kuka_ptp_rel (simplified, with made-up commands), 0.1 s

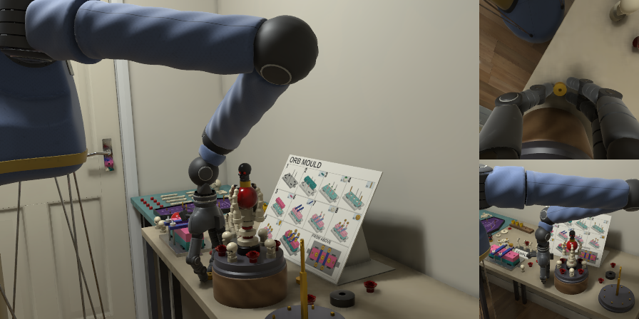R joints 81 46 -123 131 -63 -29 139, 437 -233 22, -1 0 -100, 86 50 -1, 23, tips 0 -23 177, 15 22 178, -15 23 178. Torso joints 837. Base. Camera 53 -1442 505, 37 92 -15, 92 -38 -5

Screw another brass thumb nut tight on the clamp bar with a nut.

GRIP(14.6)
SET_thumb({thumb_x 0.0, thumb_y 1.3, thumb_z 0.0})
SET_index({index_x 0.0, index_y -1.5, index_z 0.0})
SET_middle({middle_x 0.0, middle_y -1.3, middle_z 0.0})
